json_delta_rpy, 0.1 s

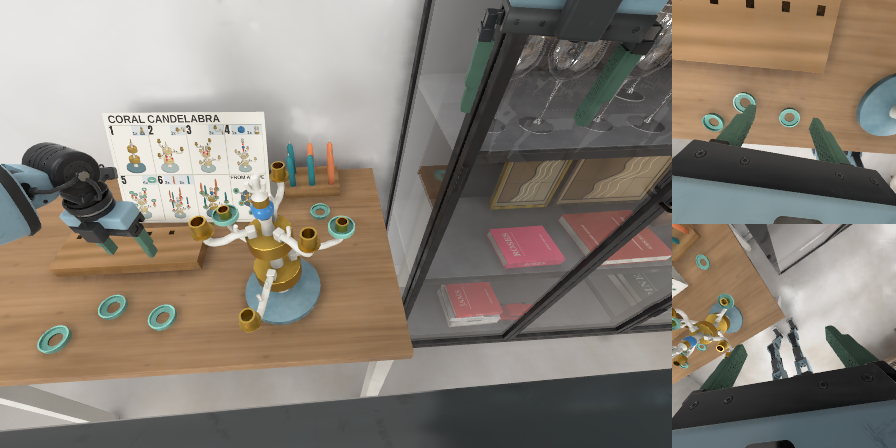R 430 -240 502, 0 -1 -100, -33 -94 1, 110. L 534 386 163, 0 1 -100, -16 -99 -1, 75. Base. Camera 130 -6 667, 65 -5 -75, -8 -100 0

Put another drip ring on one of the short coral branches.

{"left": {"position": {"x": -8.4, "y": 19.8, "z": -17.5}, "rotation": {"roll": -0.1, "pitch": -0.1, "yaw": -1.1}}}
